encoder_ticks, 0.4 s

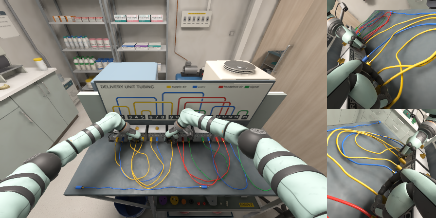R joints 66 25 -74 55 124 -68 -38, 503 -45 45, -10 -11 -99, 3 99 -11, 0, tips 17 30 90, 16 45 92, 6 37 53. L joints 48 37 -48 67 112 -78 -43, 505 157 42, 0 4 -100, -5 100 4, 0, tips 16 -31 90, 16 -45 91, 5 -37 53. Torso joints 361. Base. Head 0 38. Camera 89 0 643, 77 0 -64, 0 -100 0
2799,2338,1208,2673,3459,1276,1615,0,17,30,90,16,45,92,6,37,53,2593,2464,1504,2806,3317,1165,1557,0,16,-31,90,16,-45,91,5,-37,53,361,0,0,2048,2048,2480

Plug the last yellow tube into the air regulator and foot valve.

2830,2270,1205,2538,3473,1220,1594,0,15,35,87,17,40,89,6,37,53,2629,2427,1502,2716,3321,1148,1529,0,15,-36,88,17,-41,89,5,-37,53,361,0,0,2048,2048,2478
